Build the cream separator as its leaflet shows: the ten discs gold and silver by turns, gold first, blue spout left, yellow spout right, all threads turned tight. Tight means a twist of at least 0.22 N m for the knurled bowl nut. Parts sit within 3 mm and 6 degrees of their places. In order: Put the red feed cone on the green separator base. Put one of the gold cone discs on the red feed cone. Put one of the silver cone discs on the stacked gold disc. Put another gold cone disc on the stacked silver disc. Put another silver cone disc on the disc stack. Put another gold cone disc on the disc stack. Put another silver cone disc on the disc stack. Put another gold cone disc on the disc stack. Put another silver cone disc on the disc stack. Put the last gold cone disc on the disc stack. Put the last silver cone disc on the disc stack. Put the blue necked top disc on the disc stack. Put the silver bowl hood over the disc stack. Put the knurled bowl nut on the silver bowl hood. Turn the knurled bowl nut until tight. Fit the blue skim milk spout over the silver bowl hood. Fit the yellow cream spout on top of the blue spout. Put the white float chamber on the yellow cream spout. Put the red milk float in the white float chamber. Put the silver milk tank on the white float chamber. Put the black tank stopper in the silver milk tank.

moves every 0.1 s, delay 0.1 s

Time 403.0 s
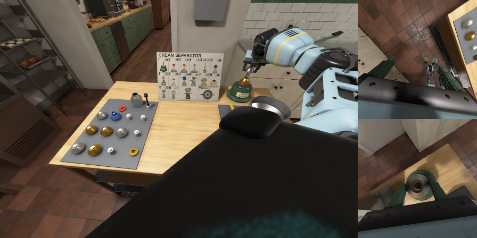C548 R609588432520587545591500459058e606542330 L358559241500600500577500564110e377525170 E460548

R500524500
R500527500
R501526499
R502525501
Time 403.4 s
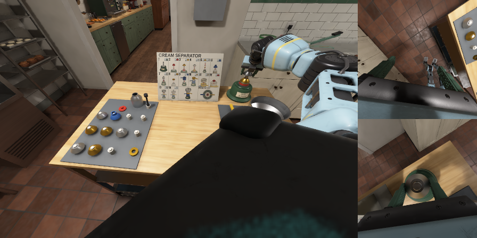C548 R609596432521587546591500459058e606544330 L358559241500600500577500564110e377525170 E460548

R500514501
R500507499
hold
hold
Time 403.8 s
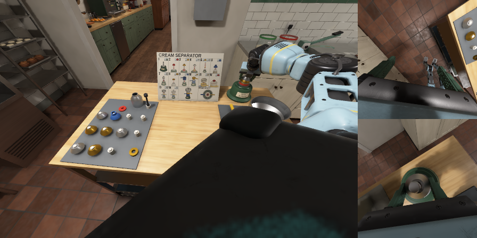C548 R609604432521587545591500459058e605545330 L358559241500600500577500564110e377525170 E460548

hold
R500492500
R500481500
R500475500
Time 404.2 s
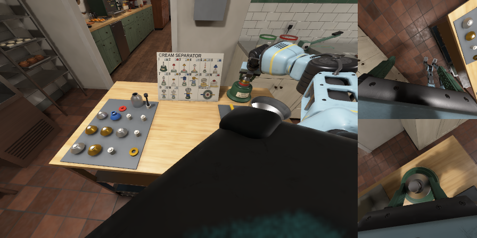C548 R609603431521587545591500458058e605545330 L358559241500600500577500564110e377525169 E460548

R500475500
R500476501
R500479501
R500486500
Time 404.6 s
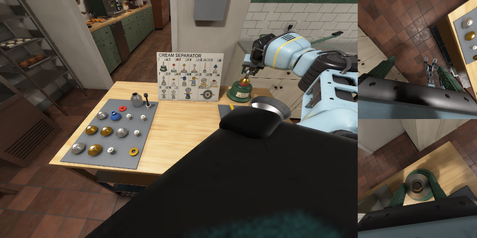C548 R609592432520587545591500459058e606544330 L358559241500600500577500564110e377525170 E460548

R500492500
hold
R500499500
hold
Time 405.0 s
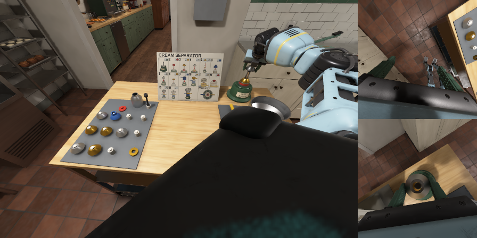C548 R609588432520587545591500459058e606543330 L358559241500600500577500564110e377525170 E460548

hold
hold
R499508500
R499517501
R499524501
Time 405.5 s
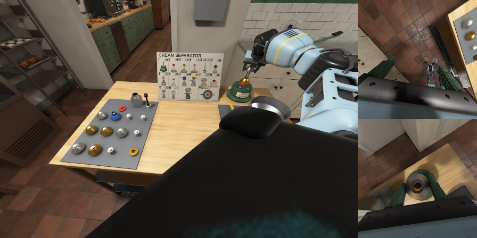C548 R609591432521587545591500459058e606543330 L358559241500600500577500564110e377525170 E460548

R500527500
R500526499
R500522500
R499514500
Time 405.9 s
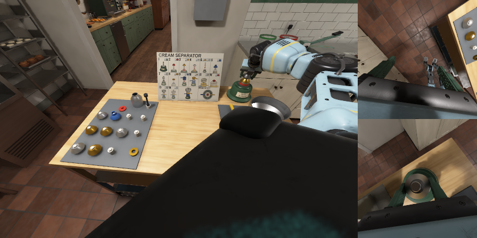C548 R609601432521587545591500458058e605545330 L358559241500600500577500564110e377525170 E460548

R499507500
R500503500
hold
hold
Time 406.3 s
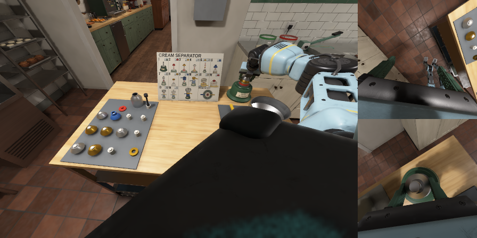C548 R609604432521587545591500459058e605546331 L358559241500600500577500564110e377525170 E460548

hold
R500501500500500500515
hold
hold
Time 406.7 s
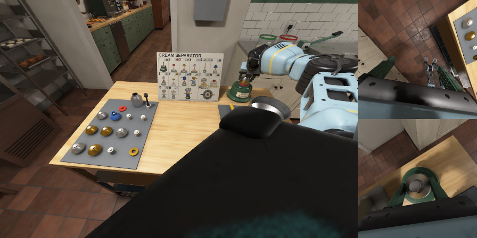C548 R609604432521587545591500459067e605546331 L358559241500600500577500564110e377525170 E460548

hold
R500500500
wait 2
R500484500
R499467500
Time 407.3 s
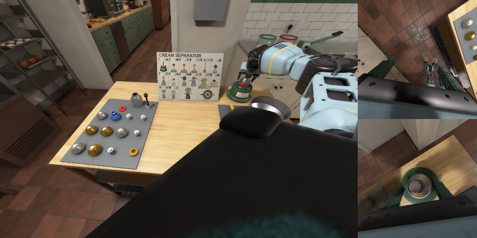C548 R609602432521587545591500459073e605545330 L358559241500600500577500564110e377525169 E460548

R494455498500499500500
R488451495500498500500
R476456491500496500500
R464467487500493500500
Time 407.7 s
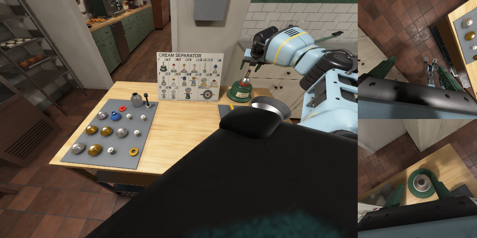C548 R605584430519587546592500461073e607543329 L358559241500600500577500564110e377525170 E460548

R451484482500490500500
R441499477500489500500
R436509475499488500500
R435513475499487501500
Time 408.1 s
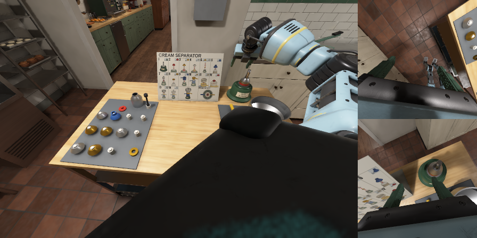C548 R583578422513586549597500475073e610543326 L358559241500600500577500564110e377525170 E460548

R434516474499487501500
R435516473500488501500e493496507
R434515473500487501500
R434514474499487500500e485492513
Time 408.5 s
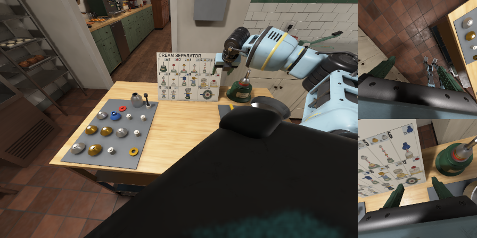C548 R555584411503586551600500493073e608544328 L357559242500600500577500564110e377526170 E460548

R435517474499487500500e479491517
R435513474500488501500
R436513473499488501500
R436513473499487500500
